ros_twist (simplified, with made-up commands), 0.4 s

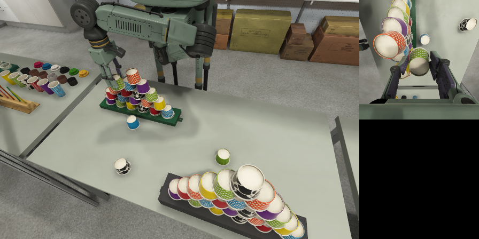R 559 -87 1086, 0 0 -100, 100 -1 0, 51. Base. Camera 995 374 1517, -57 -26 -78, -33 94 -7

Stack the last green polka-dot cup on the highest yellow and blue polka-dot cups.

twist: {linear: {x: -0.135, y: -0.051, z: 0.007}, angular: {x: 0.00, y: 0.00, z: 0.00}}
gripper: {position: 0.050}
cmd_vel: {linear: {x: 0.000, y: 0.000}, angular: {z: 0.000}}
